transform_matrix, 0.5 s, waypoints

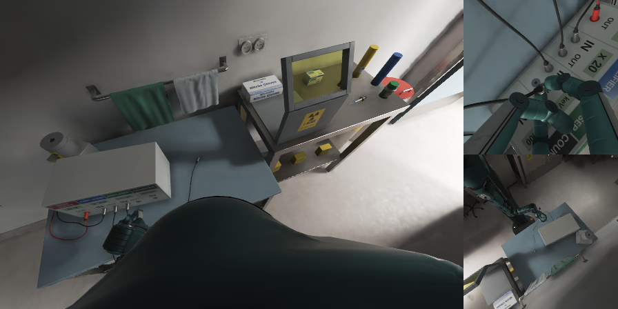R 311 340 106, 64 42 -65, 59 28 76, 21, tips 0 29 105, 13 8 150, -10 6 148. Base. Camera 96 -15 822, 50 -11 -86, -22 -98 0
matrix: -0.494 0.593 0.635 0.311 0.866 0.276 0.416 0.340 0.071 0.756 -0.650 0.106; gripper: 0.021; thumb: 0.000 0.029 0.105; index: 0.013 0.008 0.150; middle: -0.010 0.006 0.148
base: 0.000 0.000 0.000

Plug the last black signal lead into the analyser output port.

matrix: -0.083 0.649 0.756 0.336 0.996 0.040 0.075 0.343 0.018 0.759 -0.650 0.096; gripper: 0.007; index: -0.003 -0.003 0.139; middle: 0.005 -0.003 0.137
